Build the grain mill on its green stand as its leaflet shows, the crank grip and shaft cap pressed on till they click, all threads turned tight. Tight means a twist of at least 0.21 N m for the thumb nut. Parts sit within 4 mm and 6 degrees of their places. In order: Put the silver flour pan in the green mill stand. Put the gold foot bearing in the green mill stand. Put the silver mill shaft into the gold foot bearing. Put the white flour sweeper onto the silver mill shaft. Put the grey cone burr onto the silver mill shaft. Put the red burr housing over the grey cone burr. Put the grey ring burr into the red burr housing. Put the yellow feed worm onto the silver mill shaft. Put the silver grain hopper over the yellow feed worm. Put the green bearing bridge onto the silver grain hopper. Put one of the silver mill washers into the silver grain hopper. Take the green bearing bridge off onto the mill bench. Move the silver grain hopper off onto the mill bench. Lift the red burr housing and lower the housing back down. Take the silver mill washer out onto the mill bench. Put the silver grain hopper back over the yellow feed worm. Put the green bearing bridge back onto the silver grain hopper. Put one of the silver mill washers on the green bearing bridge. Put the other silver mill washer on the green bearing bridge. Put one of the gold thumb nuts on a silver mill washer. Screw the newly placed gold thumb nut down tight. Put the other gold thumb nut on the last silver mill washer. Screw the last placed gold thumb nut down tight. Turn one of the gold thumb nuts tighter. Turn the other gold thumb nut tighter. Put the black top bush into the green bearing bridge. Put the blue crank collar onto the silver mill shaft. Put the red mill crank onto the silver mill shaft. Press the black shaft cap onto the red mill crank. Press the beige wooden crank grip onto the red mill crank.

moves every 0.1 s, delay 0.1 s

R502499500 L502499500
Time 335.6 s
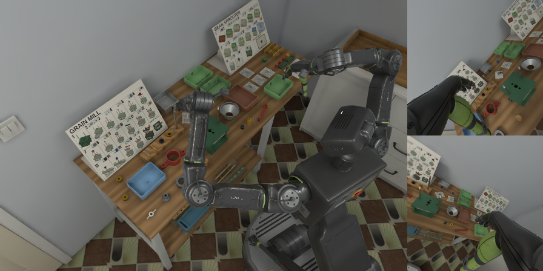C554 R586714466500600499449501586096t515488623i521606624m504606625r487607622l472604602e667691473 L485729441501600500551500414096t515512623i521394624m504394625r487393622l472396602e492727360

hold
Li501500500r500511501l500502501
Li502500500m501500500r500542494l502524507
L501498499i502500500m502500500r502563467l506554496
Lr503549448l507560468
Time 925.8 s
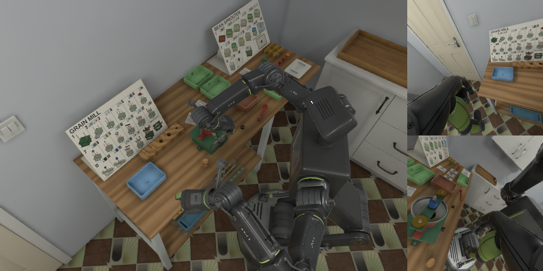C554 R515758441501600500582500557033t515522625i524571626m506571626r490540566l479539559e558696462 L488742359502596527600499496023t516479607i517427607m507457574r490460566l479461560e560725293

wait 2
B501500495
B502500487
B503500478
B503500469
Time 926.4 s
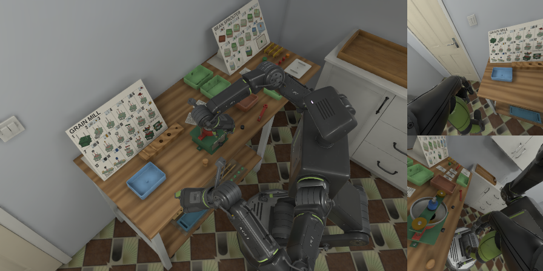C554 R516758442500600500583500556033t515522625i524571626m506571626r490540566l479539559e558696463 L487742361502596527600499495023t516479607i517427607m507457574r490460566l479461560e558725294

B504500460
B506500452
B507500445
B508499438
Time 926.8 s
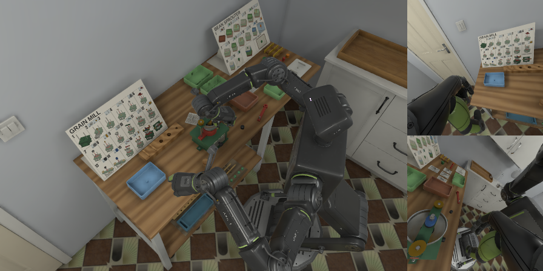C554 R518758454500600500589500546033t515522625i524571626m506571626r490540566l479539559e562696469 L480742376505596526599499483023t516479607i517427607m507457574r490460566l479461560e542725302

B508499433
B509500428
B509500423
B509499421
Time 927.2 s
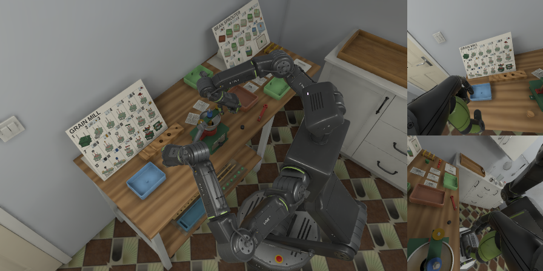C554 R523758471501600500595500530033t515522625i524571626m506571626r490540566l479539559e572696480 L473742401510596525594499467023t516479607i517427607m507457574r490460566l479461560e518725320

B509499420
B510499418
B510500418
B510500421
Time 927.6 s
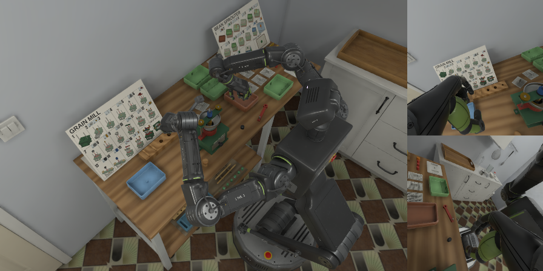C554 R538758495500600499600500503033t515522625i524571626m506571626r490540566l479539559e585696489 L471742441516596521582499442023t516479607i517427607m507457574r490460566l479461560e495725347

B509499425
B509499428
B508500432
B507500437
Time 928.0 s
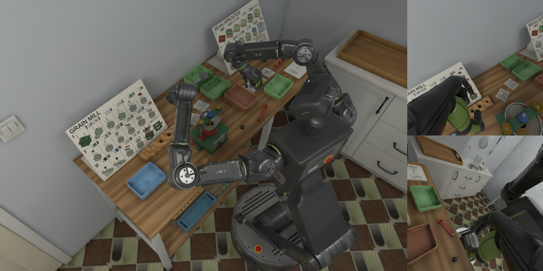C554 R553758510500600499598500482033t515522625i524571626m506571626r490540566l479539559e600696495 L476742471520596517568499427023t516479607i517427607m507457574r490460566l479461560e479725377

B507499444
B506500452
B505500459
B504500469
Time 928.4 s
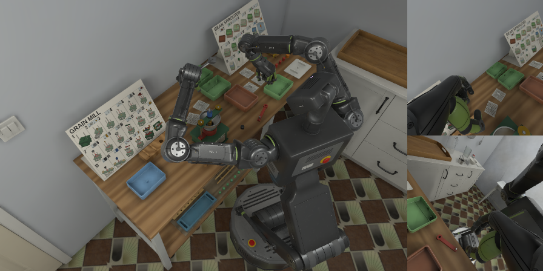C554 R570758521500600499593500463033t515522625i524571626m506571626r490540566l479539559e611696497 L487742498523596513552499415023t516479607i517427607m507457574r490460566l479461560e472725402

B503500477
B501500486
B500500494
hold
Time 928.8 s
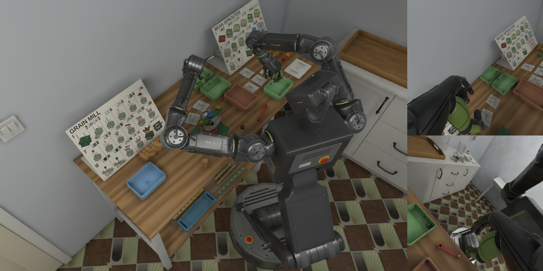C554 R577758524500600499590500456033t515522625i524571626m506571626r490540566l479539559e616696497 L492742507524596511546499411023t516479607i517427607m507457574r490460566l479461560e470725413

hold
hold
hold
hold
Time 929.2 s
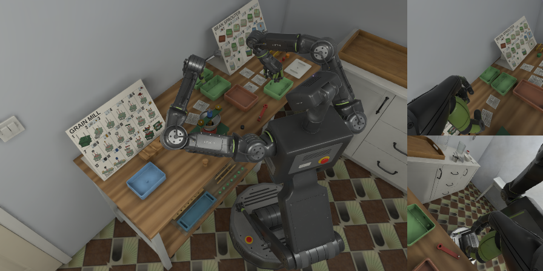C554 R577758524500600499590500456033t515522625i524571626m506571626r490540566l479539559e617696497 L492742508524596511545499411023t516479607i517427607m507457574r490460566l479461560e470725413

hold
R501501499
R501513499e502507509
R501527499e505515519
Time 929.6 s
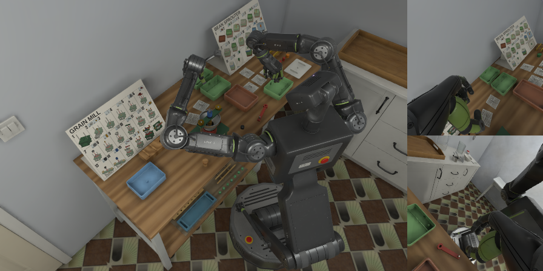C554 R577759524500600500590500456033t515522625i524571626m506571626r490540566l479539559e616696497 L493742508524596511545499411023t516479607i517427607m507457574r490460566l479461560e470725413

R501539499e507523526
R501547499e506530530
R500551499e505537530
R500553498500499500500e504542529
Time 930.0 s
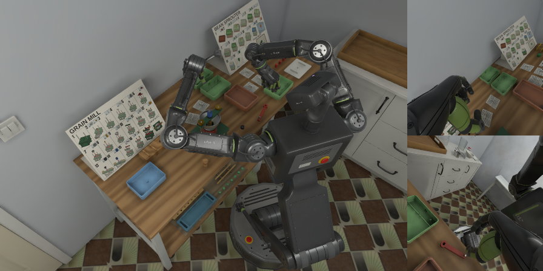C554 R577778524500600499590499456033t515522625i524571626m506571626r490540566l479539559e619705508 L493742508524596511545499411023t516479607i517427607m507457574r490460566l479461560e470725413

R500551498e504546526
R500549498e503547522
R501543498500500501500e501542516
R501532499e501532510
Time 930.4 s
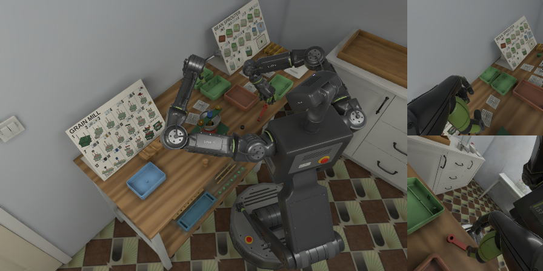C554 R577798523500600499590499457033t515522625i524571626m506571626r490540566l479539559e621725519 L492742508524596511545499411023t516479607i517427607m507457574r490460566l479461560e470725413

R501517499
hold
hold
hold
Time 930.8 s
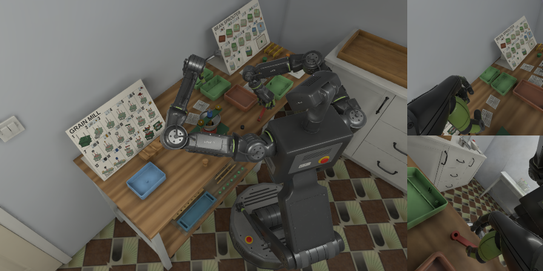C554 R577807523500600499590500457033t515522625i524571626m506571626r490540566l479539559e621733522 L493742508524596511545499411023t516479607i517427607m507457574r490460566l479461560e470725413

R501506499
R501512499e499512502
R501515499e500516503
R501514499e498515502
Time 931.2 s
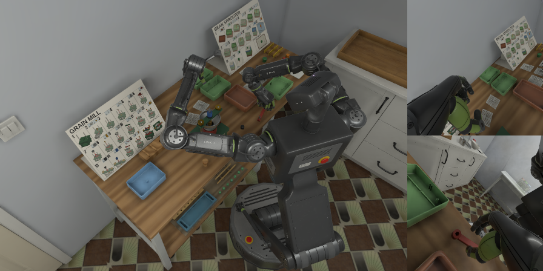C554 R576809523500600499590500457033t515522625i524571626m506571626r490540566l479539559e621735522 L493742508524596511545499411023t516479607i517427607m507457574r490460566l479461560e470725413

R501512499e499511501
R501510499e499510501
R501508499e498507500
R501506499
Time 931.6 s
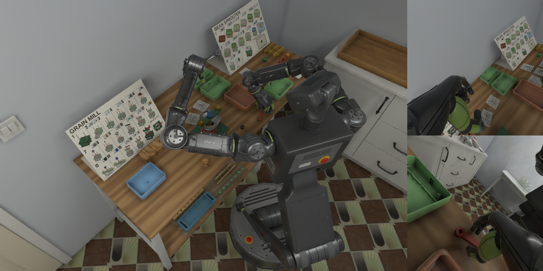C554 R576816523500600499590500457033t515522625i524571626m506571626r490540566l479539559e621741523 L493741508524596511545499411023t516479607i517427607m507457574r490460566l479461560e470725413

R501503500
hold
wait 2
R502500500t500506500i500493500m500494500
R503501500
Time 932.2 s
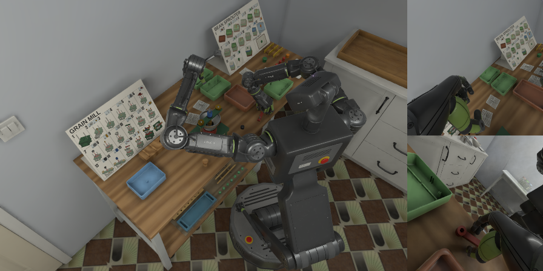C554 R576817523499600499590500457033t515523625i524571626m506571626r490540566l479539559e621742523 L493742508524596511545499411023t516479607i517427607m507457574r490460566l479461560e470726413

Rt500506500i500493500m500494500
Rt500506499i500492499m500494499
Rt500506499i500492499m500494499
Rt500506500i500493500m500495500
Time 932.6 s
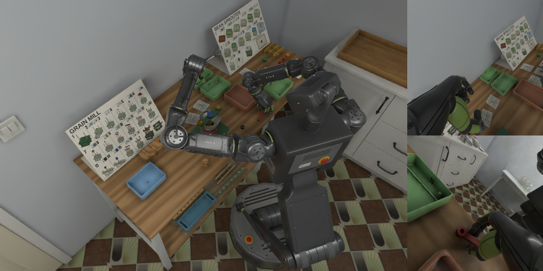C554 R577817523499600499590500457020t515527625i524563626m506563625r490540566l479539559e621742523 L493742508524596511545499411023t516479607i517427607m507457574r490460566l479461560e470726413

Ri500495500m500496500
Rt501501500i500500499m500495501
R501500499t501504499i499499499m500499500
R501495500500499500500t501512497i499494498m500497498r500500499
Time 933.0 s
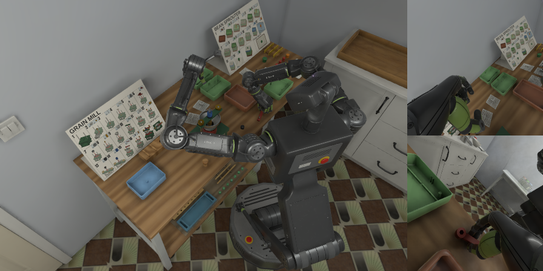C554 R577817523499600499590500457013t514529625i524558626m506558626r490540566l479539559e621742523 L493742508524596511545499411023t516479607i517427607m507457574r490460566l479461560e470726413

R500488501500497500500t502519494i498490497m499494496r500500497l500500498
R498477502500493500500t502523492i498488496m499490495l501500497
R495468504500489500500m499490495r500500497e497492498
R493462506500485500500r500500497l501501497e497494498
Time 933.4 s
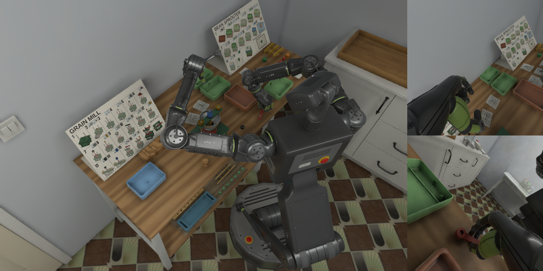C554 R576812524499600499592500461011t514532624i524557626m506558625r490540564l479539558e621739523 L492742508524596511545499411023t516479607i517427607m507457574r490460566l479461560e470726413

R492459508500483500500t503521493r500500497e494490496
R491458508500482500500r500500497l500500498e491477491
R491458508500481500500r500500497l500500498e489465486
R492460508501481500500e490464484
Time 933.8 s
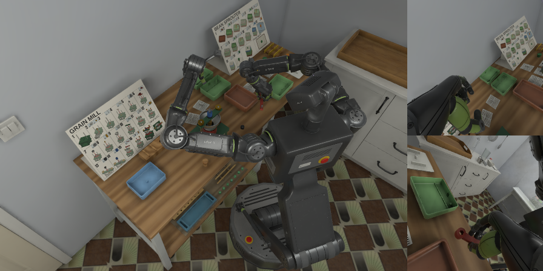C554 R572795527499600499599500486010t514532625i524557626m506558625r490540561l479540554e619733521 L493742508524596511545499411023t516479607i517427607m507457574r490460566l479461560e470725413

R491463508501481500500r500501497l500501498e491470484
R492471508500482500500e493479487
R492477509500482500500
R492483509500481500500r499501499l500501499
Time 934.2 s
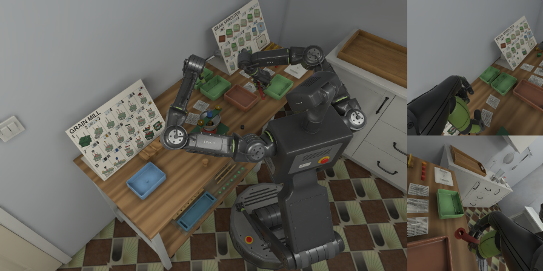C554 R568781530500600499599500511010t514532625i524557626m506558625r491541558l479540552e616720515 L492742508524596511545499411023t516479607i517427607m507457574r490460566l479461560e470725413

R491486508500481500500e498497497
R491488507500482501500e499500500
R491488508500481501500r500502499l500501500e500501501
R492487508501481500500e501499500
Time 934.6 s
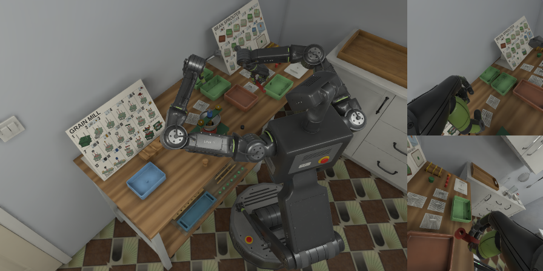C554 R563774535500600498591501541010t514532625i524557626m506558625r490542557l478541551e615717513 L492742508524596511545499411023t516479607i517427607m507457574r490460566l479461560e470725413

R492487508501482500500
R492487508500481501500
R491488508500481501500e503498500
R492488508501482500500e503502502
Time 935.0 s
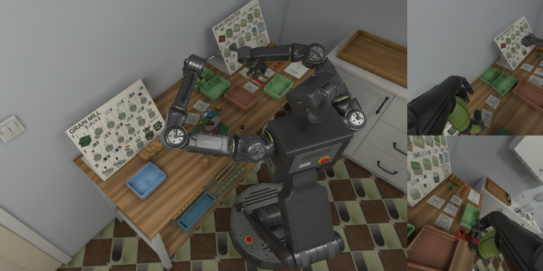C554 R560769538500600499578501563010t514532625i524557626m506558625r490543556l478542551e616716513 L493742508524596511545499411023t516479607i517427607m507457574r490460566l479461560e470725413

R492488508500482500500e503501502
R492487508500481501500
R492487508500481501500
R492486508501482500500
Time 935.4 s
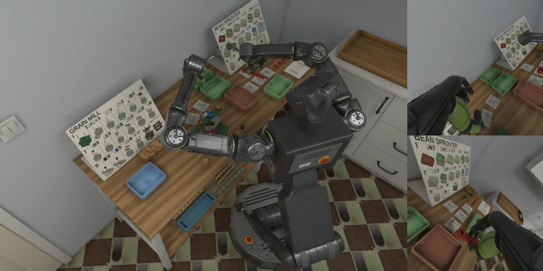C554 R555764543500600498554502584010t514532625i524557626m506558625r490543556l478542551e618715514 L492742508524596511545499411023t516479607i517427607m507457574r490460566l479461560e470725413

R492484508501482500500
R491481508500481501500
R491479508500481501500
R492478509500481501500
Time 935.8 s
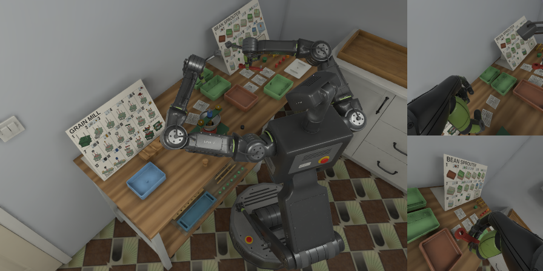C554 R551758546500600499532501595010t514532625i524557626m506558625r490543556l478542551e621713514 L492742508524596511545499411023t516479607i517427607m507457574r490460566l479461560e470725413

R493478508500482500500
R493478508500482500500
R492479507500482501500
R493481506500485501500
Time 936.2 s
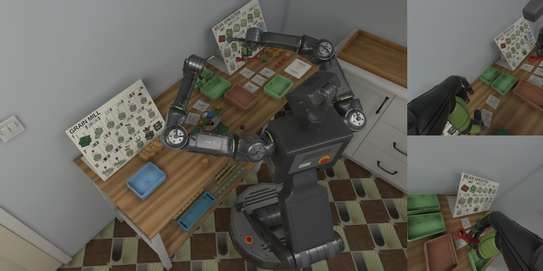C554 R546748550501600498500502600010t514532625i524557626m506558625r490543556l478542551e622711514 L493742508524596511545499411023t516479607i517427607m507457574r490460566l479461560e470725413

R496486505501489500500
R498491502501493500500
hold
R501499499500500501500
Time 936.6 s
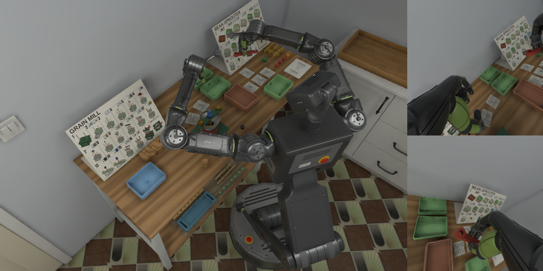C554 R544742553500600499483501599010t514532625i524557626m506558625r490543556l478542551e622711513 L493742508524596511545499411023t516479607i517427607m507457574r490460566l479461560e470725413

hold
R502499499t504521493m499489494 B500500501
B497499508
B491497520
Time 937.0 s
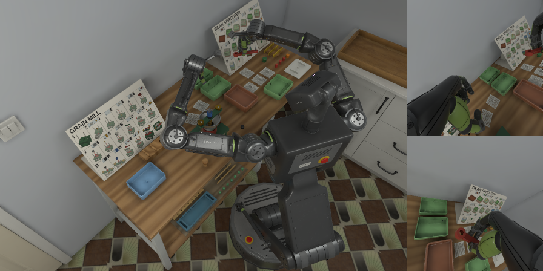C554 R543742553500600499482501598010t514532625i524557626m506558625r490543556l478542551e623711513 L492742508524596511545499411023t516479607i517427607m507457574r490460566l479461560e470725413

B485496534
B479494548
B475492559
B472491567
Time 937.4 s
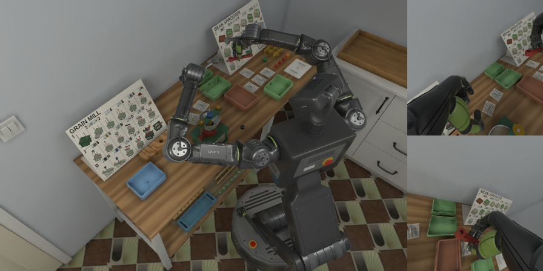C554 R535742542500600499473501596010t515531625i524557626m506557625r490543556l478542551e618710510 L488742492523596513554499416023t516479607i517427607m507457574r490460566l479461560e475726395

B470490570
B469490572
B470490571
B472490566
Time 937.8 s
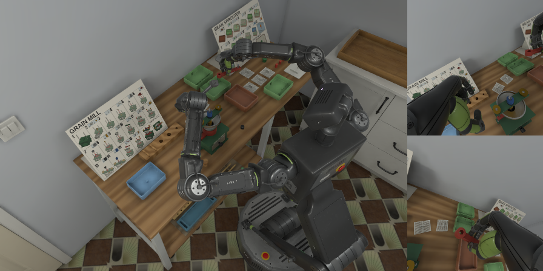C554 R521742518500600499456501590010t515531625i524557626m506557625r490543556l478542551e608710501 L485742460520596518568499427023t516479607i517427607m507457574r490460566l479461560e492725359

B476492558
B480494549
Rt502521493i497488496 B485495536
B491497520
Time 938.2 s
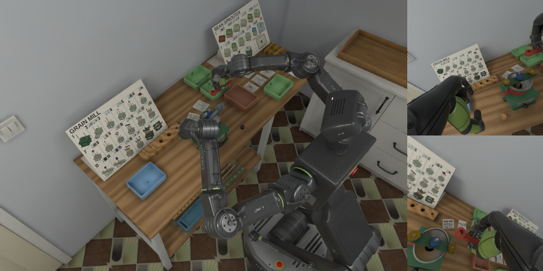C554 R512742489500600499438501578010t515531625i524557626m506557625r490543556l478542551e600711492 L489741425516596522582499443023t516479607i517427607m507457574r490460566l479461560e513725332

B497499507
hold
hold
hold
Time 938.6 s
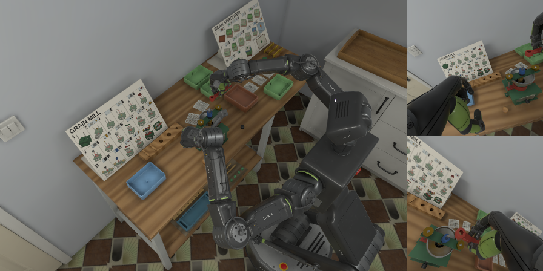C554 R511742484500600499435501576010t514531625i524556626m506557625r490543556l478542551e599711490 L490741419515596522584499446023t516479607i517427607m507457574r490460566l479461560e518725326

hold
R502507497 L503498499
R500516496500499500500
R499522495m500491495
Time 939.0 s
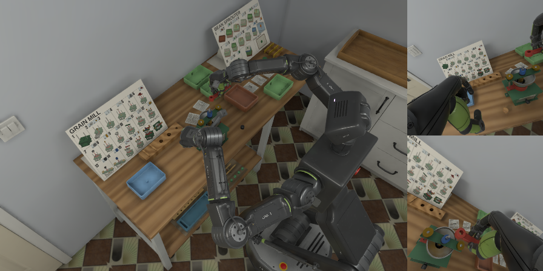C554 R511743484500600499435501576010t514531625i524556626m506557625r490543556l478542551e599711490 L490742419515596522584499446023t516479607i517427607m507457574r490460566l479461560e518725326

R499522495500499500500
R500517497
R501511498
hold
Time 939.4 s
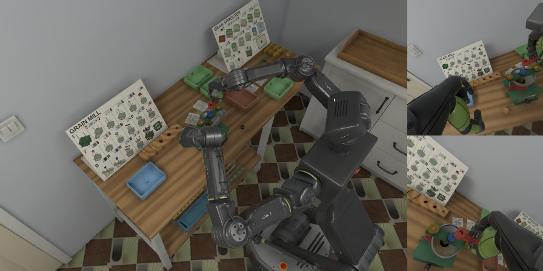C554 R510753482500600499434501575010t514531625i524556626m506557625r490543556l478542551e598715492 L489742420515596522584499446023t516479607i517427607m507457574r490460566l479461560e518725327

R502500500
hold
hold
R501500501499501502500
R501502502498503504500
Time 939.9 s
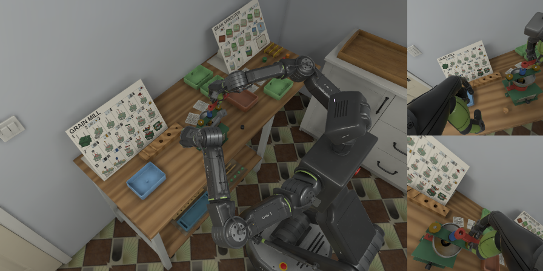C554 R510754481501600499434501575010t514531625i524556626m506557625r490543556l478542551e598715492 L489742420515596522584499446023t516479607i517427607m507457574r490460566l479461560e518725327

R502504503498504505500
R502505502499503504500
R502506501499502502500
R501507501
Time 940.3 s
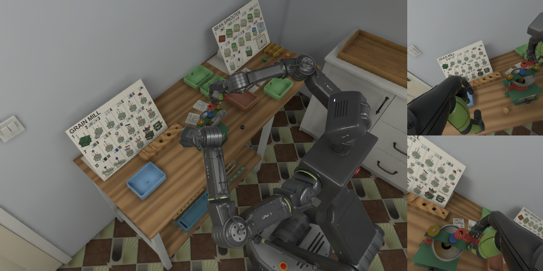C554 R509756482494600497438499578010t514531625i524556626m506557625r490543556l478542551e600716495 L489742420515596522584499446023t516479607i517427607m507457574r490460566l479461560e518725327

R501507500
R502507500
R502506500
R502505500
